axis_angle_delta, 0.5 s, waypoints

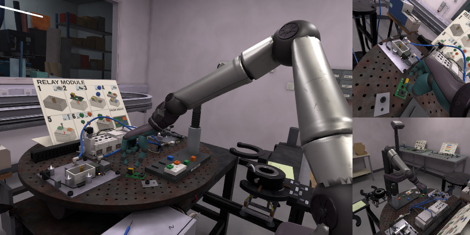R 565 -195 943, 1 17 -99, 98 19 4, 13, tips 16 27 124, 15 67 126, 6 43 74, -10 40 66, -21 39 59. Base. Camera 224 356 1237, 34 -92 -21, -93 -36 9

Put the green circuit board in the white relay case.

position: 0.0 0.1 0.9; rotation: -0.20 0.14 -0.97 33.0; gripper: 1.3; thumb: 0.0 0.0 0.0; index: 0.0 0.0 0.0; middle: 0.0 0.0 0.0; ring: 0.0 0.0 0.0; little: 0.0 0.0 0.0
